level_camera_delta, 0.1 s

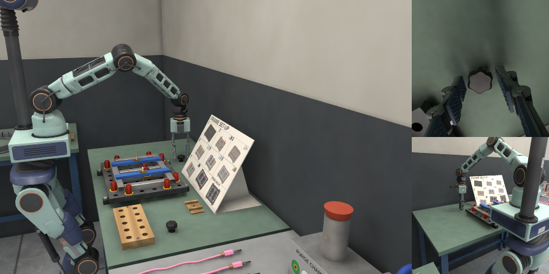R -127 616 1730, 0 100 0, 100 0 10, 48. Base. Camera 1454, 0 29 96, 100 1 0

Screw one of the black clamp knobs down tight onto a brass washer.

R500502500 B500500500
